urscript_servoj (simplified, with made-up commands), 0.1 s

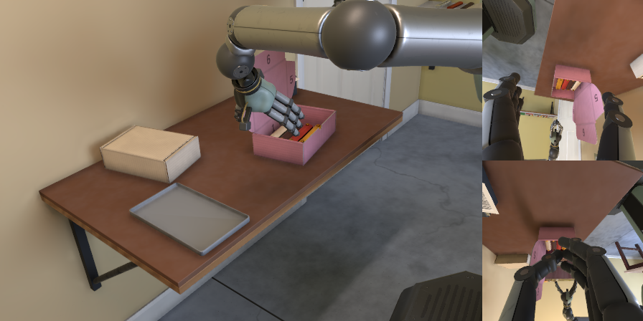R joints 110 49 -117 73 -70 49 -67, 597 -290 213, -6 57 -82, -99 -12 0, 0, tips 0 -8 145, 23 2 146, 0 6 148, -23 2 146. L joints 122 63 -125 100 -55 38 -38, 540 276 210, 5 -57 -82, 99 11 -2, 126, tips 0 75 145, 23 -74 147, 0 -74 147, -23 -74 146. Torso joints 656. Base. Camera 16 1176 695, 49 -72 -49, -85 -52 -8
right: servoj([1.9280, 0.8475, -2.0347, 1.2673, -1.2216, 0.8558, -1.1778])
right: rq_move(255)
right: set_thumb([0.000, -0.008, 0.145])
right: set_index([0.023, 0.002, 0.146])
right: set_middle([0.000, 0.006, 0.148])
right: set_ring([-0.023, 0.002, 0.146])
left: servoj([2.1215, 1.1026, -2.1795, 1.7416, -0.9549, 0.6587, -0.6642])
left: rq_move(0)
left: set_thumb([0.000, 0.075, 0.145])
left: set_index([0.023, -0.074, 0.147])
left: set_middle([0.000, -0.074, 0.147])
left: set_ring([-0.023, -0.074, 0.146])
set_torso([0.656])
set_base([0.000, 0.000, 0.0000])

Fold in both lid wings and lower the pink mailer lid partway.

right: servoj([1.9199, 0.8315, -2.0193, 1.2539, -1.2148, 0.8499, -1.1478])
right: rq_move(246)
right: set_thumb([0.000, -0.017, 0.145])
right: set_index([0.023, 0.013, 0.147])
right: set_middle([0.000, 0.014, 0.148])
right: set_ring([-0.023, 0.014, 0.147])
left: servoj([2.1028, 1.0605, -2.1670, 1.6979, -0.9437, 0.6741, -0.6569])
left: rq_move(11)
left: set_thumb([0.000, 0.069, 0.145])
left: set_index([0.023, -0.067, 0.147])
left: set_middle([0.000, -0.067, 0.147])
left: set_ring([-0.023, -0.066, 0.147])
set_base([0.000, 0.000, -0.0004])
